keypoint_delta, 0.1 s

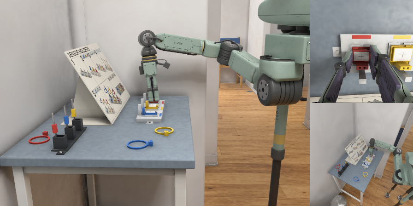R -11 326 1325, 10 99 -8, -7 -7 -100, 33. Base. Camera 369, -1 26 97, 100 2 0

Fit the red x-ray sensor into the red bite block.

R503500497494498500494502512
